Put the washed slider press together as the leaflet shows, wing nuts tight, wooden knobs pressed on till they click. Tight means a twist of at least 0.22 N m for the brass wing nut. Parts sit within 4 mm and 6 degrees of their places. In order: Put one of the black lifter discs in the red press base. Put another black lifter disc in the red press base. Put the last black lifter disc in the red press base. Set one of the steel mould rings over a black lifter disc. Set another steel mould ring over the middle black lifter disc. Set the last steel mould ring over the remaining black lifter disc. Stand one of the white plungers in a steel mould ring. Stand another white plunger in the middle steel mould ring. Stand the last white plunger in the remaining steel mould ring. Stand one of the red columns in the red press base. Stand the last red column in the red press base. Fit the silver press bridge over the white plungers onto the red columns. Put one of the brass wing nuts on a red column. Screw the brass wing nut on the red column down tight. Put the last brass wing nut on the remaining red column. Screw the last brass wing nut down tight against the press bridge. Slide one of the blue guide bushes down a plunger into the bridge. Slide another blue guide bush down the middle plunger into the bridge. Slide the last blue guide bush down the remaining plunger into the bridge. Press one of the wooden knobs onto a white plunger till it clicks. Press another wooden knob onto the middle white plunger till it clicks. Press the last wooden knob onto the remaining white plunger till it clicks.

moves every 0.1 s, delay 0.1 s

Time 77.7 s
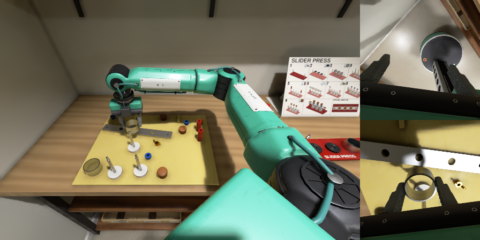C541 R454613366500600500599500514056e544567369 L387554234500600500580500560110e383507141 E463542

R550490524500505499500
R550490522500505500500e544492495
R550491521500506500500
R551491520500506500500
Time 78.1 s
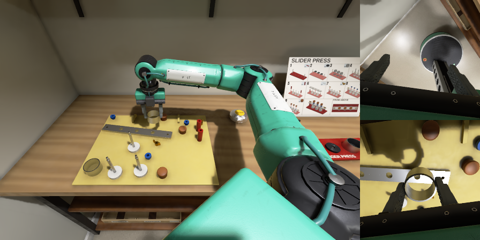C541 R476609376500600500600500506056e565564368 L387554234500600500580500560110e383508141 E463542

R552492518500505499500
R552492517500506499500
R552493515500506500500
R553493513500506500500
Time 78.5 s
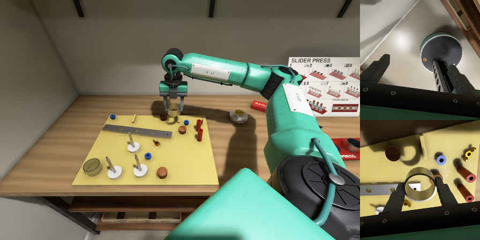C541 R499606384500600499600500497056e585563363 L387554234500600500580500560110e383507141 E463542

R554494511500507499500
R554495509500507499500
R554496507501506500500
R555496506500506500500
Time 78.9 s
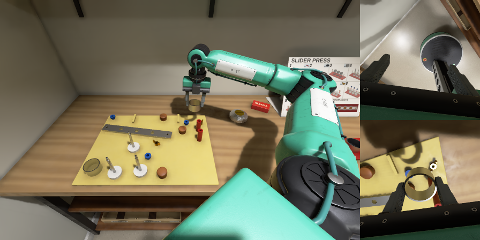C541 R522604389500600500599500487056e603562353 L387554234500600500580500560110e383507141 E463542

R555496504500507500500
R555497502500507500500
R555498499500507499500
R555499497500507499500
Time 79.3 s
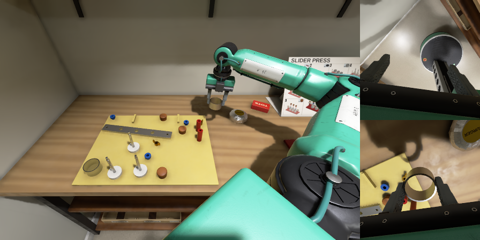C541 R546603391500600500597500477056e619561340 L386554234500600500580500560110e383507141 E463542

R555499495500507500500
R555499494500506500500
R554500492500506499500e524498465
R553502489500507499500e521500464
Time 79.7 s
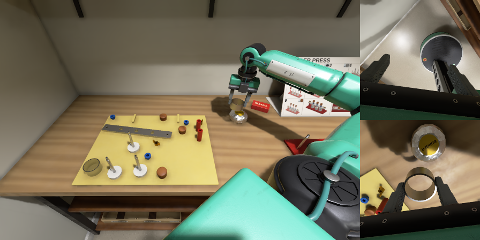C541 R570604389500600500595500468056e632559324 L386554234500600500580500560110e383507142 E463542

R553502487500507500500
R554503486500506500500
R553503484500506499500
R552503482500506499500e513498462
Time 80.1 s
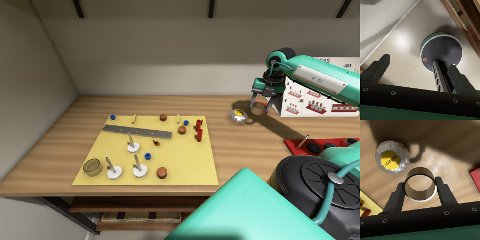C541 R594606383500600499591500458056e641559307 L386555235500600500580500560110e382507142 E463542

R551503481501506500500e511500462
R550503479500506500500e510501461
R550503477500506499500e507501465
R550504476500505499500e506501463
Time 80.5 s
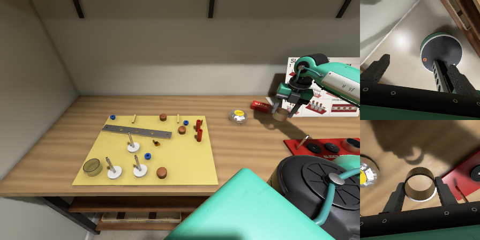C541 R616608375500600500587500450056e646559290 L386555235500600500580500560110e382508142 E463542

R549505475500505500500e504500465
R548506474500505500500e503500466
R546509473500504499500e501500469
R545511473500504499500e500500471
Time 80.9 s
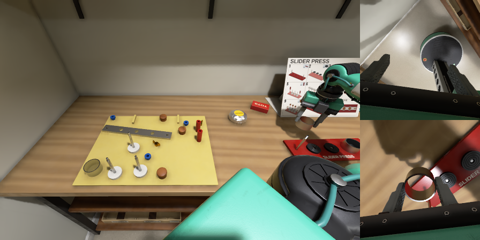C541 R638612364500600500583500444056e648560275 L386555235500600500580500561110e382508142 E463542

R542511473500504500500e500504473
R537509475500503500500e499504477
R531511478500502499500
R525510482500502499500
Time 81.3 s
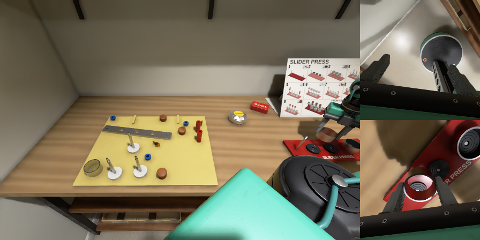C541 R655617353500600500580500440056e647561263 L386556235500600500580500561110e382507142 E463542

R518508487
R511509491
R506506495
R503503497
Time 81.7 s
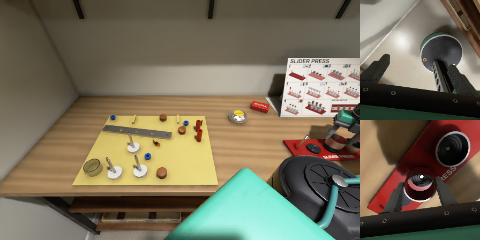C541 R662622348500600500579500439056e647561258 L386555235500600500580500560110e382508142 E463542

hold
hold
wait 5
R498499499
hold
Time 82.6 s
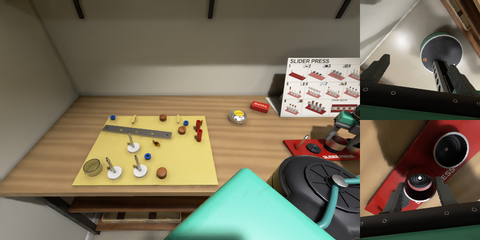C541 R663622348500600500579500439056e647562257 L386555235500600500580500560110e382508142 E463542

hold
hold
R500502498
R500505498
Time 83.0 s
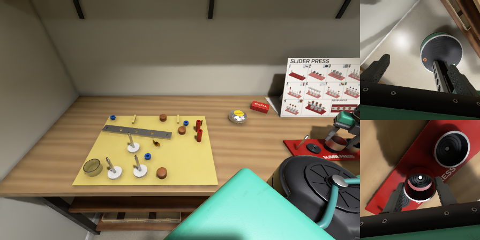C541 R662622348500600500579499439056e647562257 L386555235500600500580500560110e382508142 E463542

R500505498
R499504499e500505500
R499504499
R500504499
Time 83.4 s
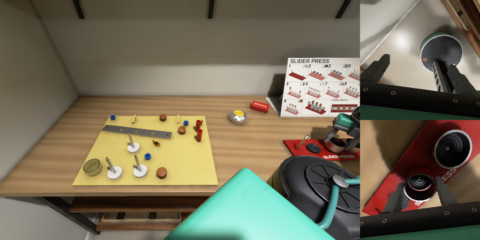C541 R662625347500600500579500439056e647562257 L386555235500600500580500560110e382507142 E463542

R500504499
R500504500
hold
hold
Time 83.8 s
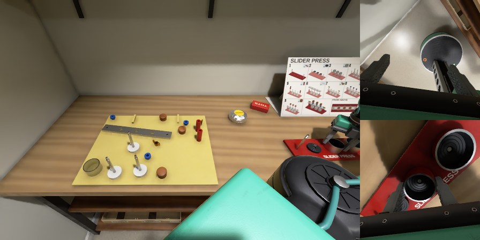C541 R662627347500600500579500439056e647563257 L386555235500600500580500560110e382507142 E463542

R499499499500500500510
hold
hold
hold
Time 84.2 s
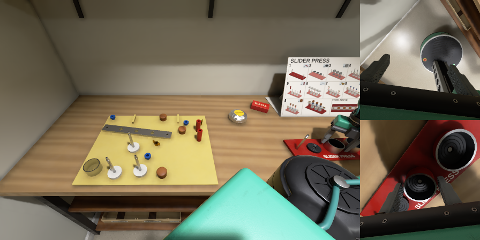C541 R662627347500600500579500439066e647563257 L386555235500600500580500560110e382507142 E463542

R500498499
R500493499
R498486500
R491476501
R482469503500499500503e500492501
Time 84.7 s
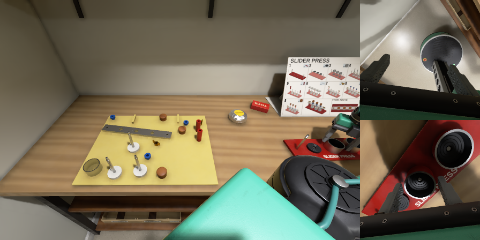C541 R662624348500600500579500439066e647562257 L386555235500600500580500560110e382507142 E463542

R468471505500498501500e500494502
R456477508500498501504e501496507
R450480509500497500500
R448481509500496500500
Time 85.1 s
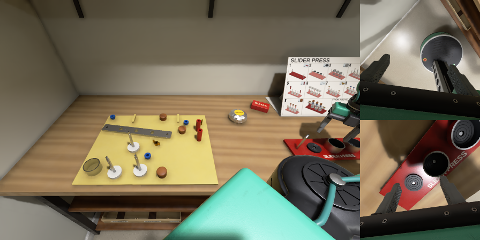C541 R649613350500600500580500440073e647559258 L386555235500600500580500560110e382507142 E463542

R447483507500496500500
R447484506500495501500e501498517
R447489506500495501500e501502521
R446493505500495501503e500502526
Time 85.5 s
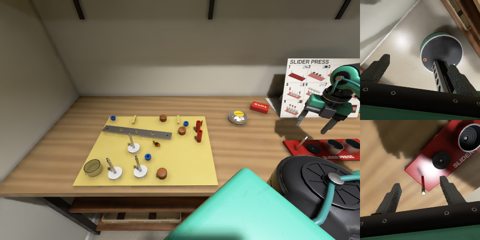C541 R626605354501600500584500446073e648557265 L386556235500600500580500561110e382508142 E463542

R445496505500494501500e500501528
R445499504500494501500
R445499503500494501500
R445499501500494500500
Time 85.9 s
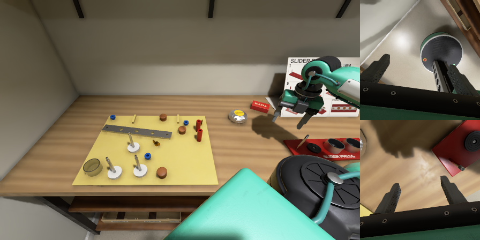C541 R602603356500600500588500453076e648557277 L386555235500600500580500560110e382507142 E463542

R445498500500494500500e494504541
R445498500500494501500
R445499499500493501500
R445499498500493501500
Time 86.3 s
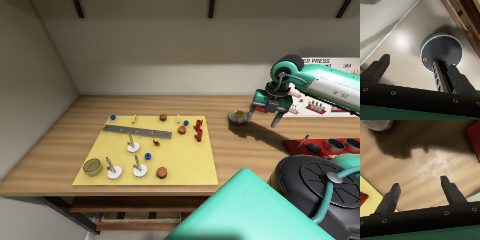C541 R578603357501600500592499461076e645557295 L386555235500600500580500560110e382507142 E463542

R445498497500493501500
R445498496500493501500
R446499494500493501500
R446499494500493500500
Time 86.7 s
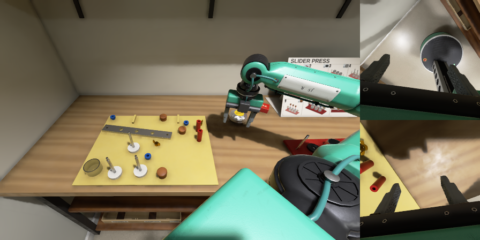C541 R554603356500600500596500472076e636558317 L386555235500600500580500560110e382507142 E463542

R446499493500493500500
R445499493500493501500
R445499492500493501500
R446500490500493500500e450505544 Le500500501
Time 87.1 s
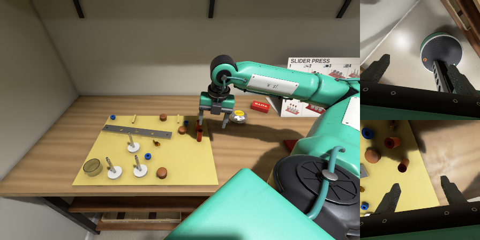C541 R530603354500600500598500482076e620562340 L386555235500600500580500560110e383507142 E463542

R447501489500493500500
R447502489500494501500
R447503488500494501500
R447503487500493501500
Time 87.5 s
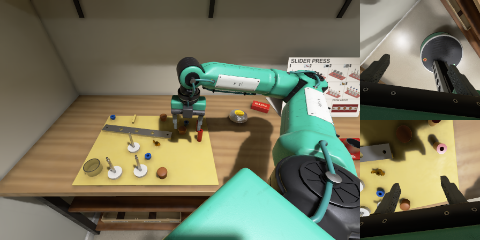C541 R506603350501600500600499492076e596564358 L386555234500600500580500560110e383507142 E463542

R447503486500493501500
R448504486500494501500e440502516
R448504485500494500500e441500513
R448504484500494501500
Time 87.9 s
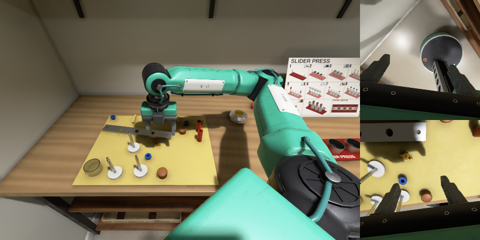C541 R483606345501600500600500502076e570567367 L387556234500600500580500560110e383508141 E463542

R449506483500495501500
R450507483501495501500
R451511482501495501500
R451512482500495501500
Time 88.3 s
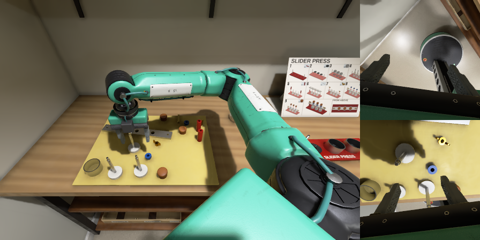C541 R459608338501600500599499510076e545567370 L387555234500600500580500560110e383508141 E463542

R451512482500495501500
R452512481500496500500
R455511481500497501500
R460511482500497501500
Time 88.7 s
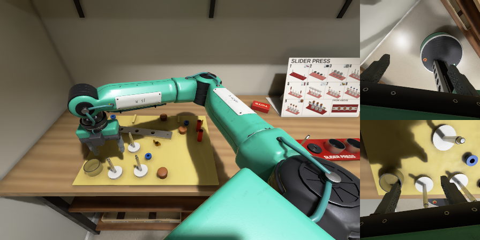C541 R437614330501600500599499517076e521570366 L387555234500600500580500560110e383508141 E463542

R469512487
R479513491500499501500
R489510495500499501500
R495506498
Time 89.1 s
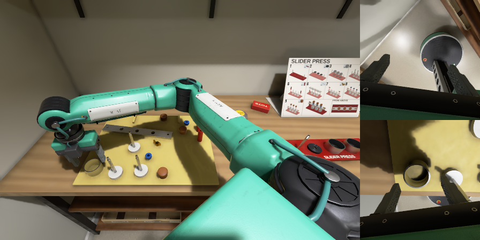C541 R423619324501600500598499520076e507572360 L387555234500600500580500560110e384508142 E463542

R499502499
hold
hold
hold
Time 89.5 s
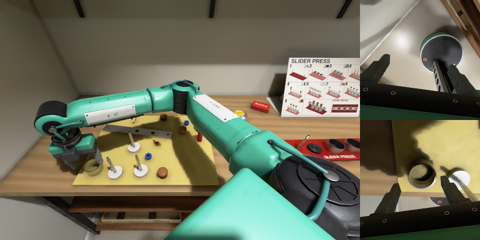C541 R421621323500600500598500521076e505573359 L387555234500600500580500560110e383508142 E463542

hold
R502499500
R503499500
R503499500
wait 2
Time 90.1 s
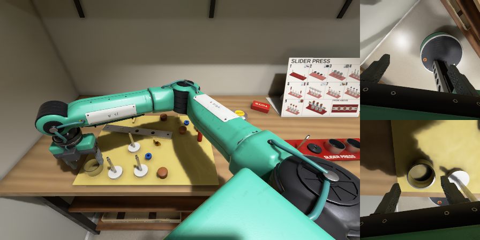C541 R421621323500600500598500521076e506573360 L387555234500600500580500560110e383508141 E463542

R502504503
R503508506
R503513505
R502515503
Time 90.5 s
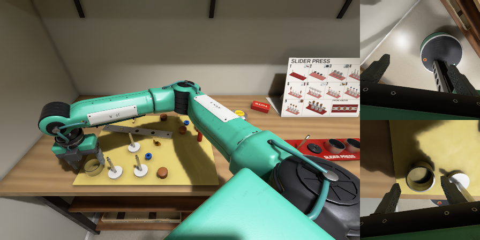C541 R422623324500600500598500521076e507574360 L387555234500600500580500560110e383508142 E463542

R501512501
R501506500
hold
hold
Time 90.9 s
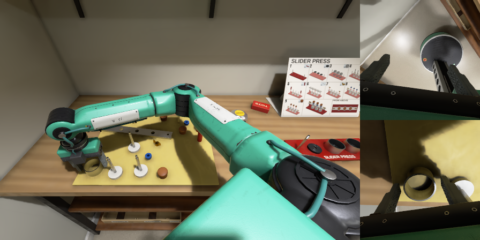C541 R422628325500600500598500521076e507577360 L387555234500600500580500560110e383508141 E463542

R502499500500500500469
R501500500
hold
hold
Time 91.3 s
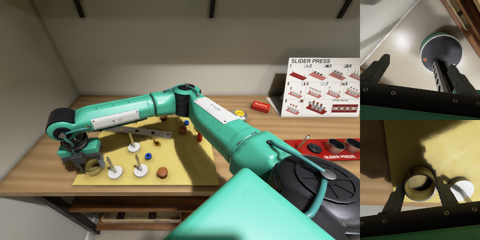C541 R422628325500600500598500521056e507577360 L387555234500600500580500560110e383508141 E463542

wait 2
R502493500
R503485500
R507471501
R513460503
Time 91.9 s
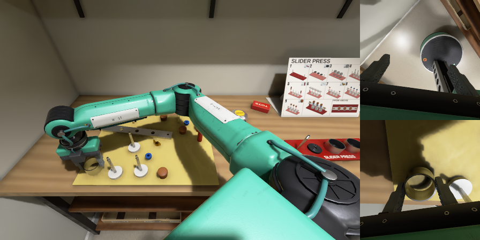C541 R422626325500600500598500521056e508575360 L387555234500600500580500560110e384508141 E463542

R519453505500501501500
R524453507
R527456509500502499500e520474509
R531462509500502499500e526468509
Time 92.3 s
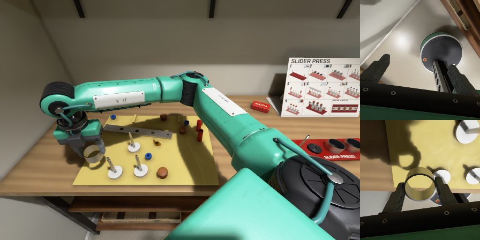C541 R429607327499600500598501520056e514566363 L387555234500600500580500560110e383508141 E463542

R540476511500503500500e537474510
R548489513500504500500
R553498514499504500500
R554499515500504500500
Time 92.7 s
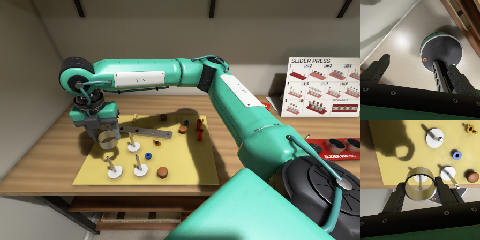C541 R446596332500600500599500515056e530556368 L387554234500600500580500560110e384507142 E463542

R555501514500505499500
R554500513500505499500
R554500512500505499500
R555501511500506499500e560501493
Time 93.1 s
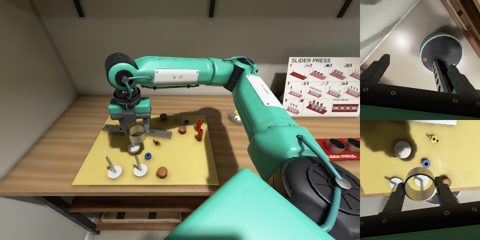C541 R469596338499600500600501508056e554558370 L387554234500600500580500560110e383507141 E463542

R555501511500506500500
R555501510500506500500
R555501509499506499500
R554500509500506499500
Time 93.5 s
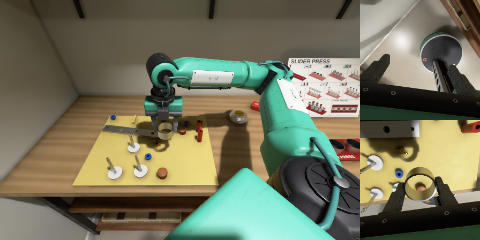C541 R492598343499600500600501500056e581560364 L387555234500600500580500560110e383508141 E463542

R555500508500507499500
R555500508500507500500
R555500507500506500500
R555500506500506499500
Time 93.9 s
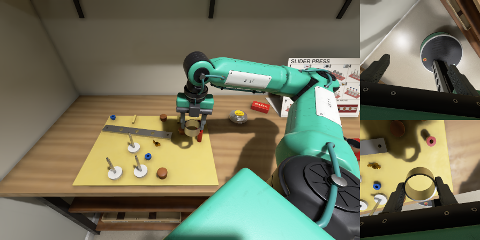C541 R516598347499600500599501490056e607561351 L386555234500600500580500560110e383508141 E463542

R554500505500507499500
R554500504500507500500
R554500504500507500500e539499446
R555500503500506499500e532501447
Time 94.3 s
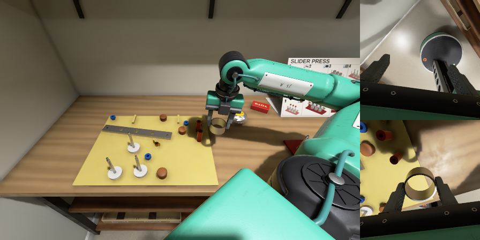C541 R540598349499600500598501480056e629560329 L386555234500600500580500560110e382508142 E463542

R555500503500506499500e529501445
R555499502501507499500e524501445
R555500501500507499500
R555500500500506500500
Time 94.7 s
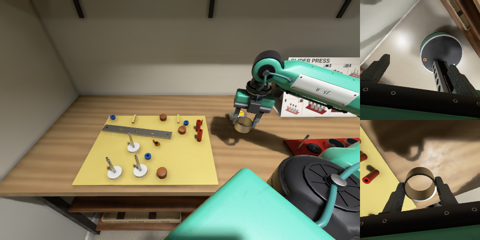C541 R564598351500600500595500470056e642560304 L386555235500600500580500560110e382507142 E463542

R554500500501506500500
R554500499501506499500
R555500498500505499500
R555499498500505499500
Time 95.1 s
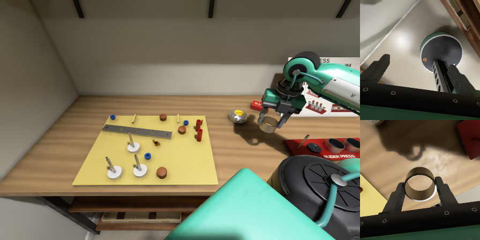C541 R588599351499600500592501461056e647559282 L386555235500600500580500560110e382507142 E463542

R555499497500505499500
R554500496500505499500
R554500496500505499500e499501475
R554501496500504500500e499504478
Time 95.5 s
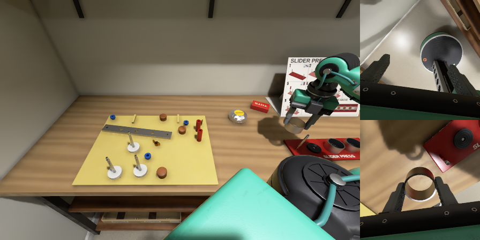C541 R612599350500600500589500455056e648558266 L386555235500600500580500560110e382507142 E463542

R550505496500503500500e499503481
R544511495500503499500e498502486
R533523496e499506489
R523532498500501499500e500509492
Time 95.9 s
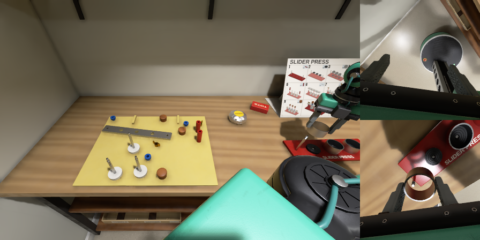C541 R634603348499600500586500450056e647560258 L386555235500600500580500561110e382508142 E463542

R516533499e499508495 Le500497500
R511530498500501500500e500508496
R507522499e499507497 Le501499500
R504515499
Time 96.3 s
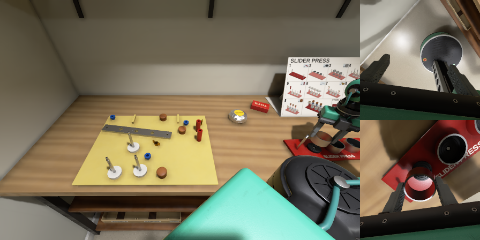C541 R642616347500600499586500449056e647562255 L386554235500600500580500560110e382507142 E463542

R502509499
R500505499
hold
R500499499
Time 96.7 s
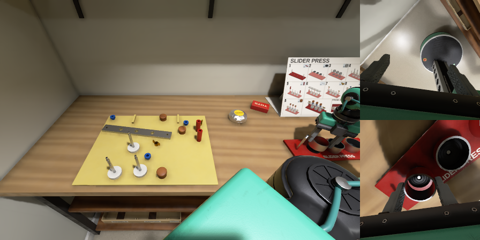C541 R643622347500600499586500448056e647565255 L386555235500600500580500560110e382507142 E463542

R500499499
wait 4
R498499499
hold
hold
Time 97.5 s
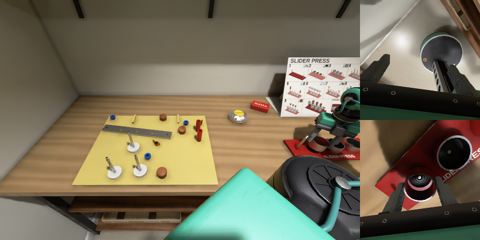C541 R643622347500600499586500449056e647565255 L386555235500600500580500560110e382507142 E463542

hold
R500501499
R500504500
R500505500
R499504499
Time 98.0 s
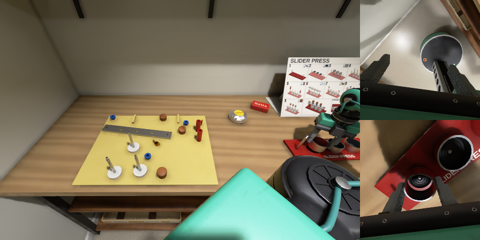C541 R643623347500600500586500448056e647565255 L386555235500600500580500560110e382507142 E463542

R499504499501500500500
R500504499
R500504499
R500503499
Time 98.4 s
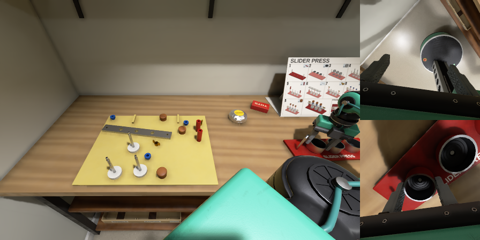C541 R643626347500600500586500448056e647565255 L386555235500600500580500560110e382507142 E463542

R500501500
hold
hold
hold
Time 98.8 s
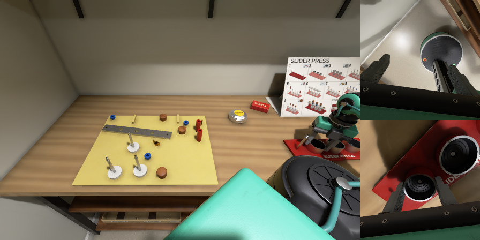C541 R643627347500600500586500448056e647566255 L386555235500600500580500560110e382507142 E463542

R500500499500500500510
hold
hold
hold
R499495499e500501500
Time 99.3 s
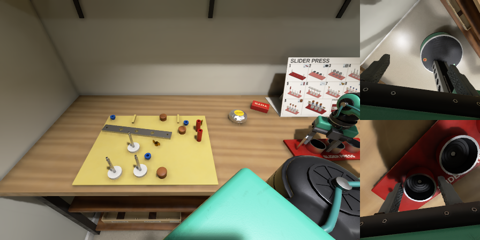C541 R643627347500600500586500448066e647566255 L386555235500600500580500560110e382507142 E463542

R499489499e500500500
R495479500e500498502
R489468503e501491504
R478463505500499500495e502488509
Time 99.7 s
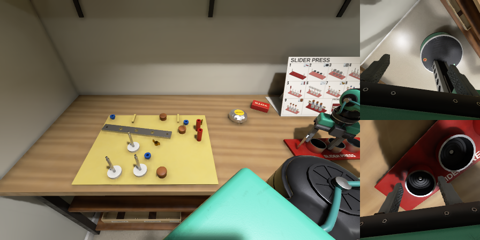C541 R642622347500600500586500448066e647565255 L386554235500600500580500560110e383507142 E463542

R466463507500497500500e502491514
R458468509500496500484e503493520
R453475510500496500500e502495524 Le500498500
R450483509500495500489e501496528
